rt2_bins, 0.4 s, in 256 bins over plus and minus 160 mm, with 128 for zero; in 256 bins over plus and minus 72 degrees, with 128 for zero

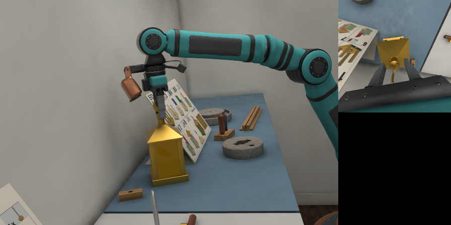R 594 579 223, 0 0 -100, -75 67 0, 50. Camera -48 1392 445, 59 -78 -21, -81 -57 -13

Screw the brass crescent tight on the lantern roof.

0 128 128 128 128 128 128 232
